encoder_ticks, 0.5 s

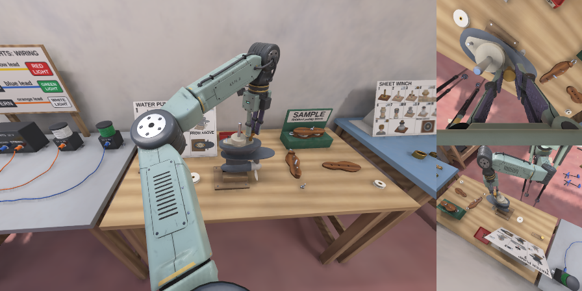R joints -30 108 74 78 -105 -109 86, 766 -109 1041, 1 0 -100, 65 -76 0, 23. Torso joints 618. Base. Head 2 37. Camera 242 3 1362, 80 2 -60, 3 -100 0
1706,3282,2886,2936,851,807,3028,23,618,0,0,2048,2068,2471

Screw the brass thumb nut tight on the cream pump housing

1709,3269,2871,2936,864,795,3710,0,618,0,0,2048,2068,2471
